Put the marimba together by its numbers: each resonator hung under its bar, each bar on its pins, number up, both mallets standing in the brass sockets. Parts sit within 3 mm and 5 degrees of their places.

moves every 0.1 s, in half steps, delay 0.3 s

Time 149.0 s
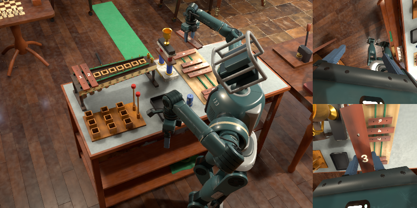C545 R556810706501600500590500543039e620782671 L522783479500600499522501598110e570743423

R466464517500528500500
R481490510499514502500
R493502506502506501500
hold
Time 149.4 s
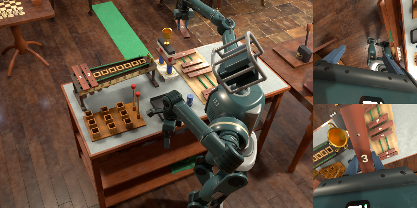C545 R548798710501600500598499518039e605767668 L522783479500600499522501598110e570743424

R500500500500500500500
hold
hold
B501501500
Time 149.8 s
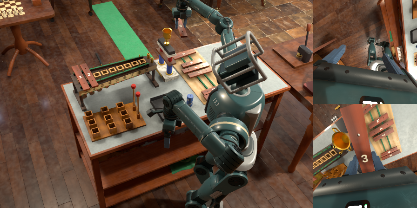C545 R547799711500600501599500515039e604766668 L522783479500600499522501598110e570743424

R501498498 B504504503
B511511509
B519518514
B525524519
